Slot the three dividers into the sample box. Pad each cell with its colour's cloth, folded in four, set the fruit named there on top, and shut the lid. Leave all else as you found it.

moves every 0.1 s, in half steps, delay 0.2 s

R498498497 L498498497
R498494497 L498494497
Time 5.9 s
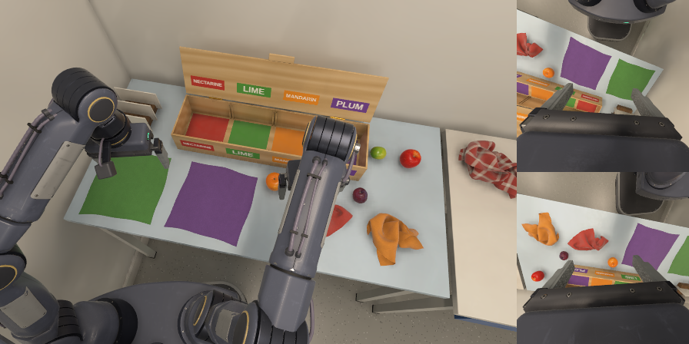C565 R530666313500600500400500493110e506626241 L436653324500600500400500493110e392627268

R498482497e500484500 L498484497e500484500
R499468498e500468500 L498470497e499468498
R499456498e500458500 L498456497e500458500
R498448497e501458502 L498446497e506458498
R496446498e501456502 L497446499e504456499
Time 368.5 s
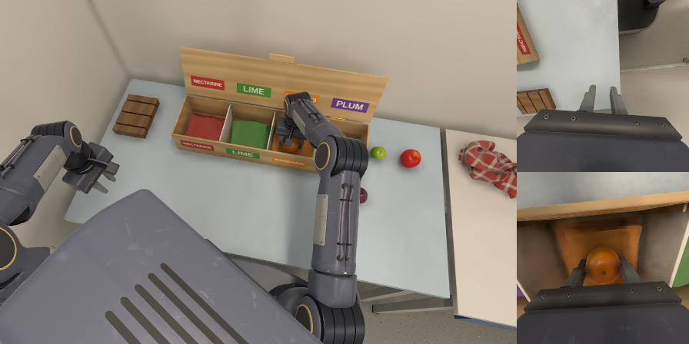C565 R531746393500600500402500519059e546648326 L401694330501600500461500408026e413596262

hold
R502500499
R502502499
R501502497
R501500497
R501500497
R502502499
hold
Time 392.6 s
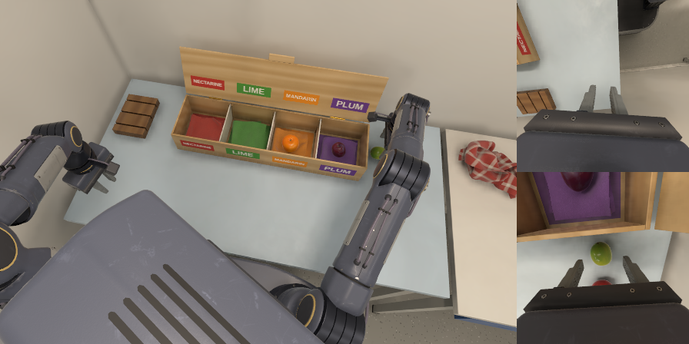C565 R609737385501600504519496598074e577650317 L401694330501600500461500408026e413596262

R499510496
R498510497
R498510497
R498510497
R499510496
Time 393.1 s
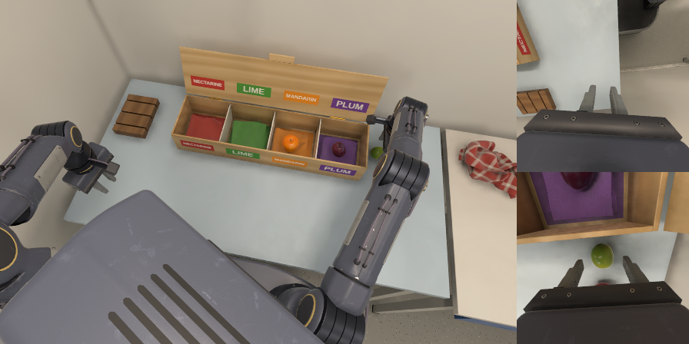C565 R609740384501600503519496598074e577651317 L401694330501600500461500408026e413596262

R501510497
R499510498
R499510498
R499510498
R501510497
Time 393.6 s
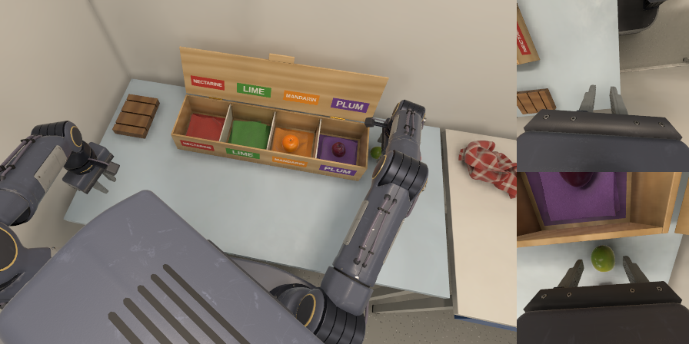C565 R609743384501600503519497598074e577653318 L401694330501600500461500408026e413596262

R499508498
R499510498
R499510498
R501510497
R501510497
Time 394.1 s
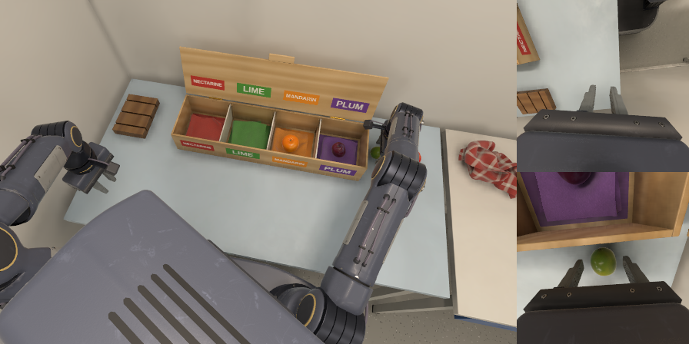C565 R609747384501600503519496598074e577654318 L401694330501600500461500408026e413596262

R499510498
R499506498
hold
hold
R501498497500500500497
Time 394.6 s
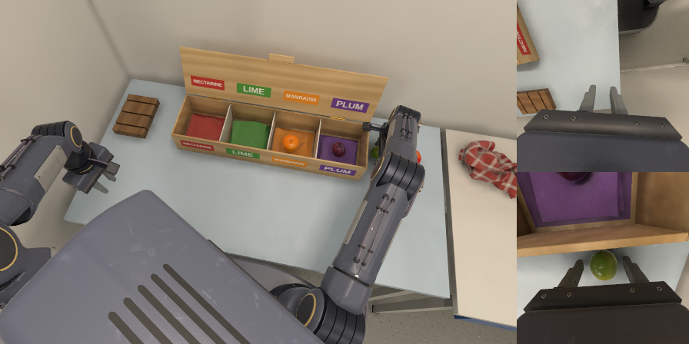C565 R609749384501600503519496598074e577656318 L401694330501600500461500408026e413596262

hold
hold
hold
R499498498500500500497
hold
R499500498500500500497
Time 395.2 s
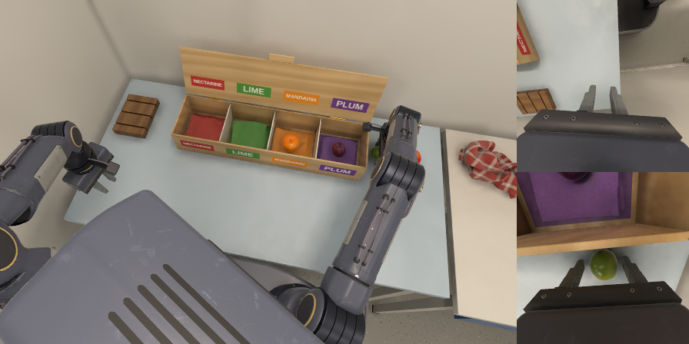C565 R609749384501600503519497598068e577656318 L401694330501600500461500408026e413596262

hold
R501498497500500500497
hold
R499498498500500500497
hold
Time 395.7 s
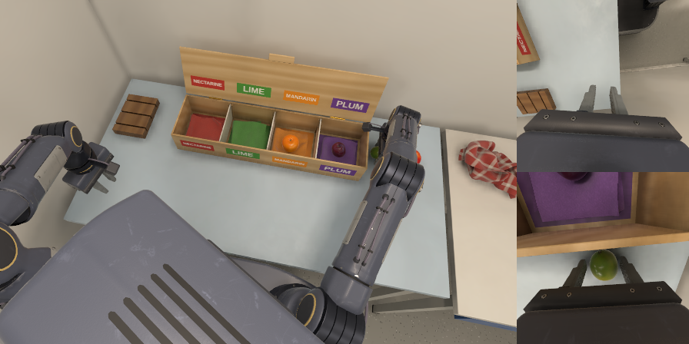C565 R609749384501600503519497598062e577656319 L401694330501600500461500408026e413596262

R499498498502500499497
hold
R502498499500500500497
hold
R499498498500500500497
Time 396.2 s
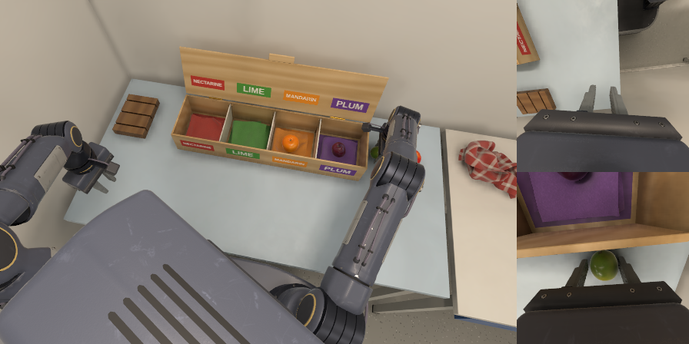C565 R609749384501600504519496598053e577656319 L401694330501600500461500408026e413596262

hold
R499498498500500500497
hold
R501498497500500500497
hold
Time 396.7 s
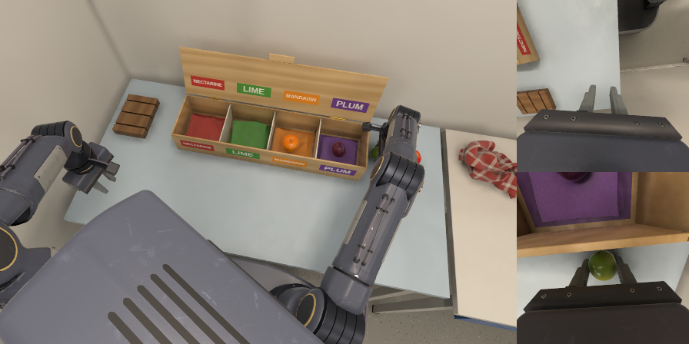C565 R609749384501600503519497598047e577656319 L401694330501600500461500408026e413596262

hold
hold
R499492498
R500486500500500500497
R500480500
R499476498
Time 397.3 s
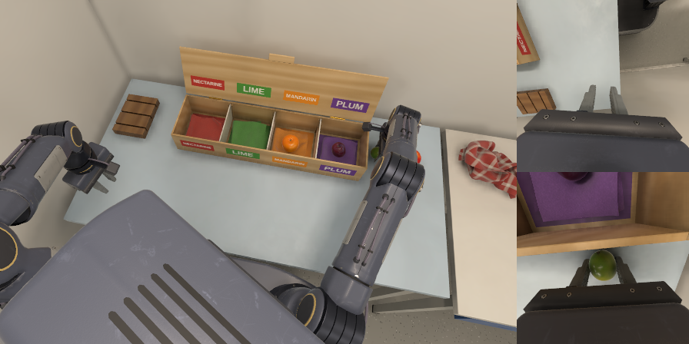C565 R609748384501600503519497598046e577655318 L401694330501600500461500408026e413596262

R499472498
R499470498
R499470498
R499468498
R499464498
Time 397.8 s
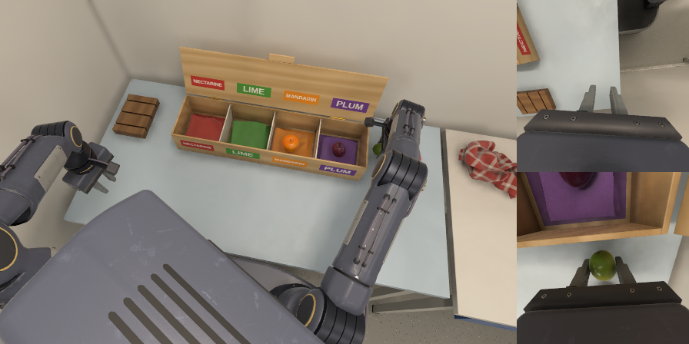C565 R609741384501600503519497598046e577651317 L401694330501600500461500408026e413596262

R499458498503500501500
R498454497
R494452494
R493450493
R493450493502500499500
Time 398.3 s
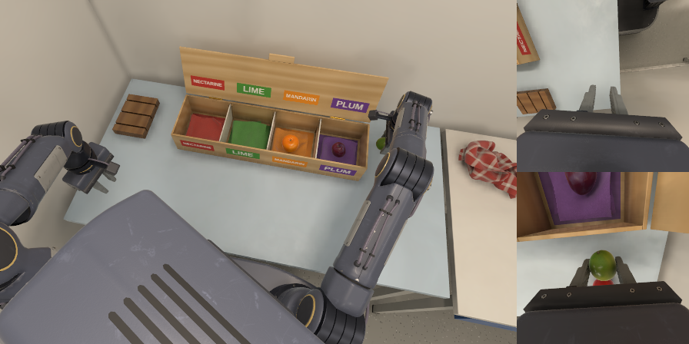C565 R609731384501600504519496598046e576644315 L401694330501600500461500408026e413596262

R488458493
R484464494
R474470494
R463472496503500501500
R450474498
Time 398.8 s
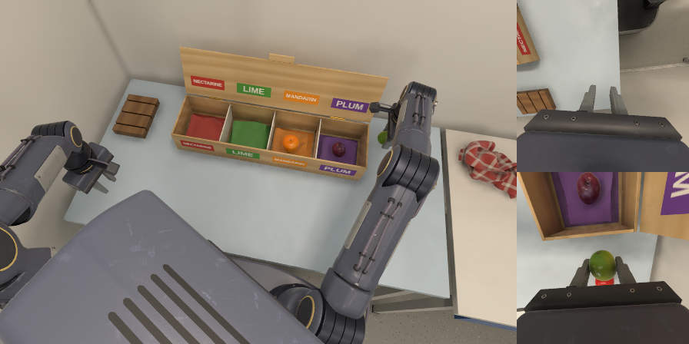C565 R605720382501600505519495598046e573636312 L401694330501600500461500408026e413596262

R446478498
R444482499
R445486501502500499500
R446490503
R449494503
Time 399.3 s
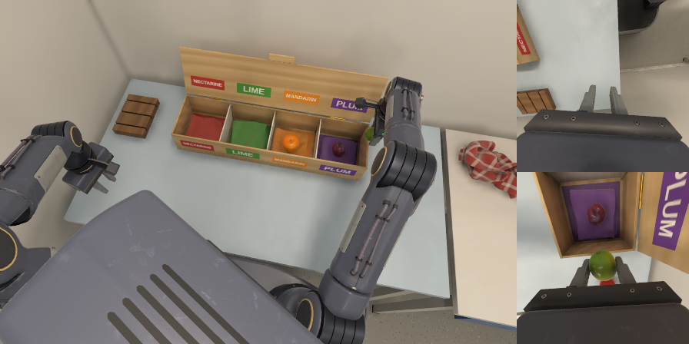C565 R591715383501600507519493598046e566628309 L401694330501600500461500408026e413596262

R450496505
R450496505
R450496505
R452496504
R450496505
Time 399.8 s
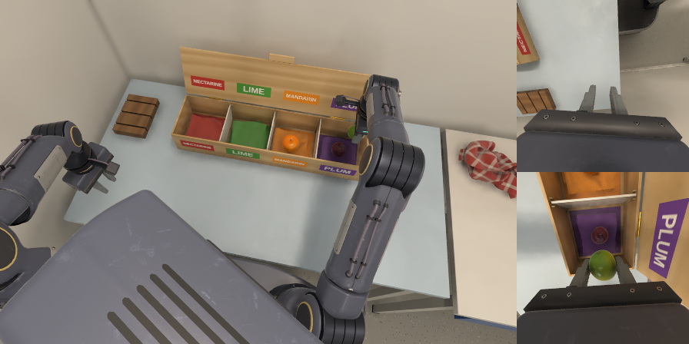C565 R577714384502600507519493598046e560625310 L401694330501600500461500408026e413596262

R450496505501500502500
R450498505e484496501
R450498505e482498502
R448496506502500499500e476498504
R447496507
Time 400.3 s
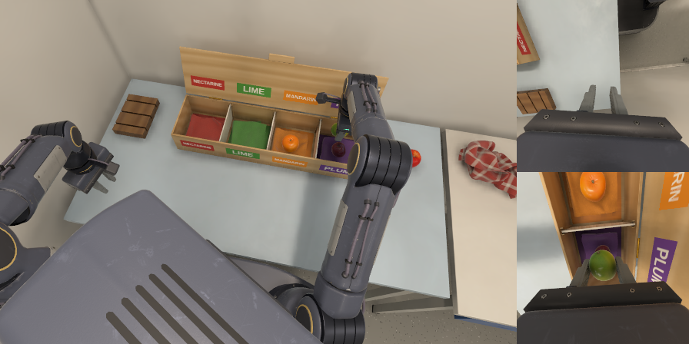C565 R564714386501600507519492598046e554624310 L401694330501600500461500408026e413596262

R448498506
R451498506
R451496506
R451498506
R450498508
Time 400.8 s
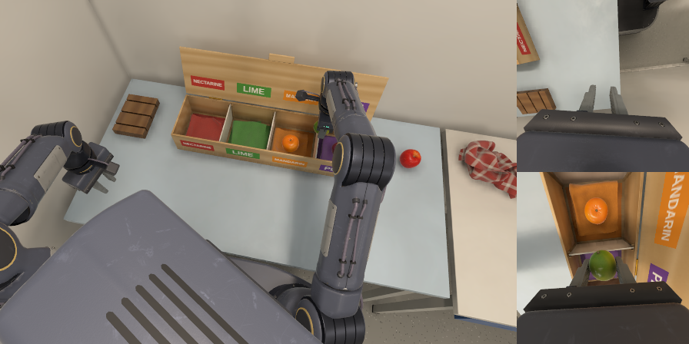C565 R550714388502600508519492598046e547624312 L401694330501600500461500408026e413596262

R450498508503500501500
R450498508
R451500506
R450498508501500502500
R451498509
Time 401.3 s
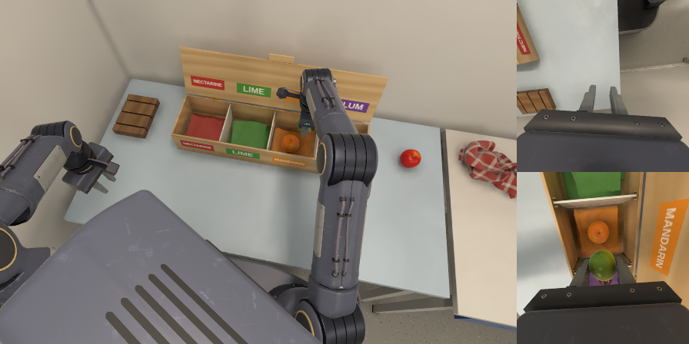C565 R537714391502600509519491598046e540625313 L401694330501600500461500408026e413596262

R448500509501500502500
R450500508
R450500508503500501500
R450500508504500502500
R451500509
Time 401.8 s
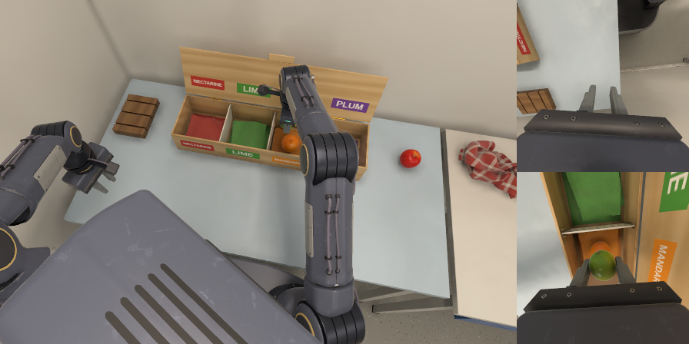C565 R523714394501599510519490598046e532628315 L401694330501600500461500408026e413596262

R452502508
R451502509503500501500
R454504507
R454504507501500502500
R456504506502500503500
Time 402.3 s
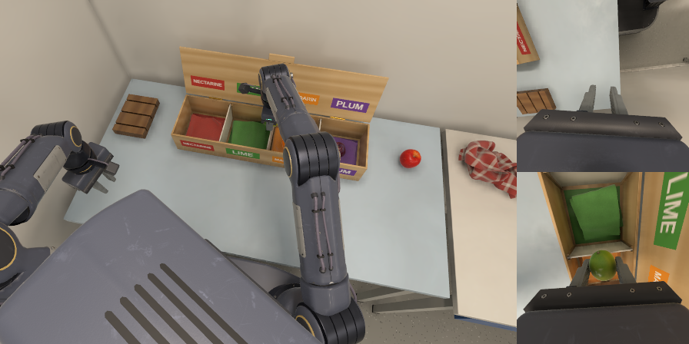C565 R509715397500599512519488597046e525632317 L401694330501600500461500408026e413596262

R457506508
R457510508
R455520509
R459528511
R467534512
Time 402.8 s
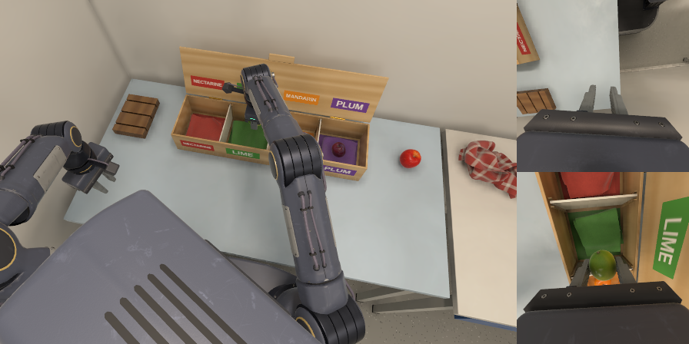C565 R497718399499599513520488597046e519638319 L401694330501600500461500408026e413596262

R476536511
R488536508
R496536505
R498536504
R498538504
